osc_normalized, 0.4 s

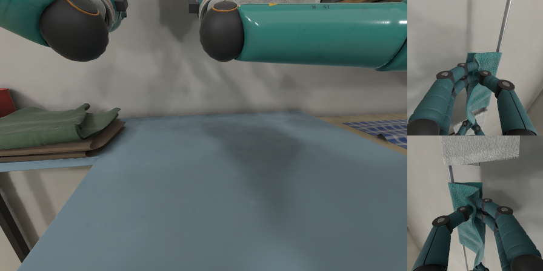R 696 -96 1114, 89 -4 45, 45 -1 -89, 0, tips 0 -8 145, 12 3 147, -12 3 147. L 689 98 1110, 90 -2 43, -43 2 90, 0, tips 0 5 146, 12 -4 147, -12 -4 147. Base. Head -8 23. Camera 192 -14 979, 91 -14 -39, -15 -99 0

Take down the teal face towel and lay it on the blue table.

[-0.195, -0.010, 0.076, 0.004, 0.288, 0.002, 1.00, 0.000, 0.000, 0.000, 0.000, 0.000, 0.000, 0.000, 0.000, 0.000, -0.185, -0.020, 0.088, 0.006, 0.278, -0.001, 1.00, 0.000, 0.000, 0.000, 0.000, 0.000, 0.000, 0.000, 0.000, 0.000, 0.000, 0.000, 0.000, 0.000, 0.000]
